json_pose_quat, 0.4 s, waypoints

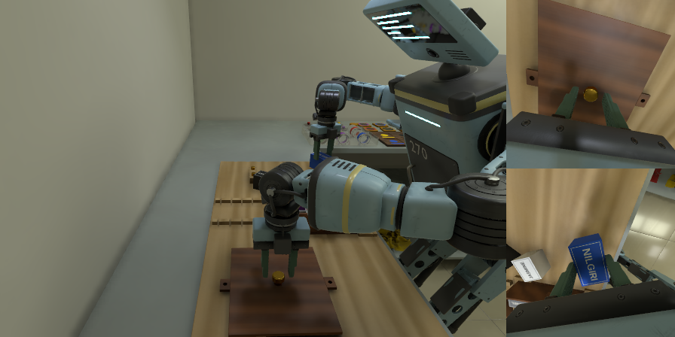R 341 -271 110, 0 1 -100, -89 -45 0, 53. L 578 292 54, -1 0 -100, -100 1 1, 45. Base. Camera 663 809 511, -5 -92 -39, -100 5 2
{"right": {"position": [0.341, -0.271, 0.110], "rotation": [0.003, -0.851, 0.525, 0.000], "gripper": 0.053}, "left": {"position": [0.578, 0.292, 0.054], "rotation": [0.003, 0.705, -0.709, -0.001], "gripper": 0.045}, "base": [0.000, 0.000, 0.000]}

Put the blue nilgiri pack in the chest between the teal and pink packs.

{"right": {"position": [0.372, -0.176, 0.153], "rotation": [0.003, -0.943, 0.332, 0.000], "gripper": 0.050}, "left": {"position": [0.579, 0.292, 0.054]}}
